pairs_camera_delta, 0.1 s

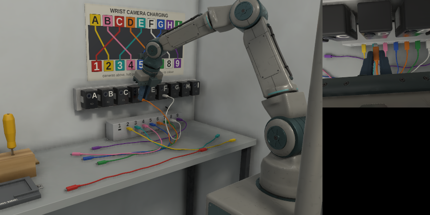R -78 -44 1213, -27 80 53, 78 -14 61, 12. Camera 401, 2 -98 -21

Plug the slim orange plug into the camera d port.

position x=-2 y=-1 z=+5 rotation rx=-0.6 ry=-0.1 rz=+0.3 grip=-12
